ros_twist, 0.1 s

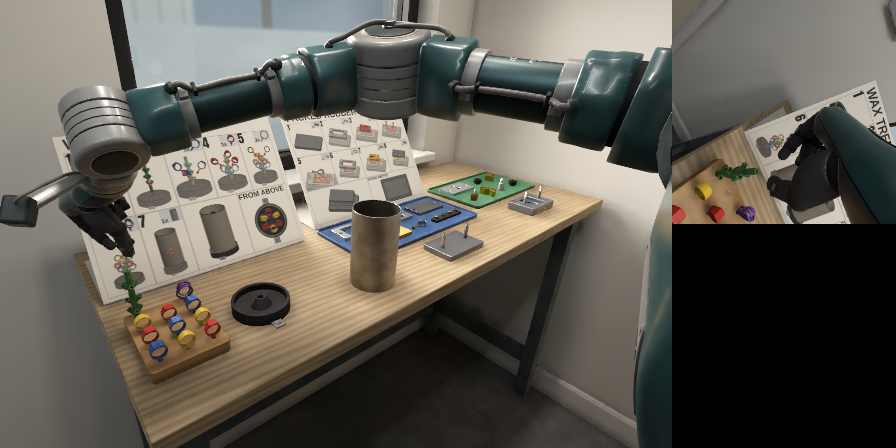R 689 94 151, 12 -35 -93, 98 19 6, 11, tips 15 28 124, 15 65 125, 6 44 74, -10 40 66, -22 39 60. Camera 142 304 414, 55 -73 -41, -79 -61 2

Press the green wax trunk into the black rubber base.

twist: {linear: {x: -0.009, y: -0.011, z: -0.081}, angular: {x: 0.00, y: 0.00, z: -0.09}}
gripper: {position: 0.011}
thumb: {thumb_x: 0.000, thumb_y: 0.000, thumb_z: 0.000}
index: {index_x: 0.000, index_y: 0.000, index_z: 0.000}
middle: {middle_x: 0.000, middle_y: 0.000, middle_z: 0.000}
ring: {ring_x: 0.000, ring_y: 0.000, ring_z: 0.000}
little: {little_x: 0.000, little_y: 0.000, little_z: 0.000}
